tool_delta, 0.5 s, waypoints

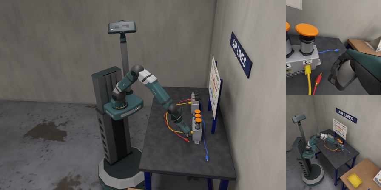R 262 1107 1197, 16 96 22, 53 11 -84, 0, tips 18 39 106, 19 51 107, 7 43 68. Base. Camera 1190, -3 53 85, 100 5 0

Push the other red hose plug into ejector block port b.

R522508553506513519500t500501499i500498500m500500500
